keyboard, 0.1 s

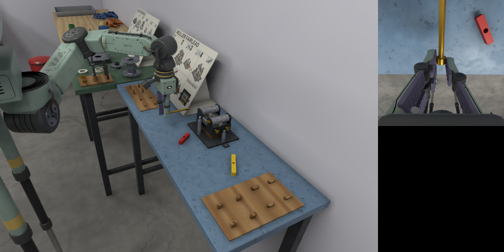R -76 512 850, -1 100 0, 44 1 -90, 14. Base. Camera 603, 2 56 83, 100 -3 0

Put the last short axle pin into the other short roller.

> d8 r1 s10 x7
